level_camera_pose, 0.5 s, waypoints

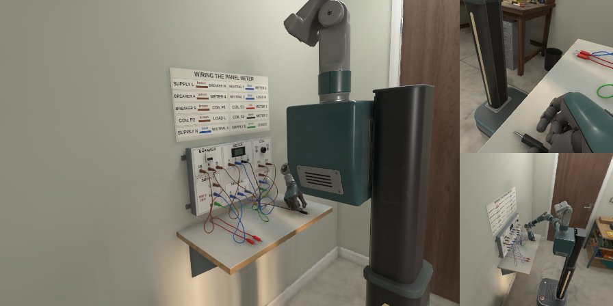R 323 457 1064, 40 86 -31, -60 0 -80, 12, tips 17 28 106, 17 66 108, 7 44 74, -10 40 66, -21 39 60. Base. Camera 474, -1 15 99, 100 6 0
R581614516540586469440500420012t500500500i500500500m500500500r500500500l500500500 B500500500

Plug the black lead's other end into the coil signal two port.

R580619515540586469440500420007t500503500i500496499m500499500
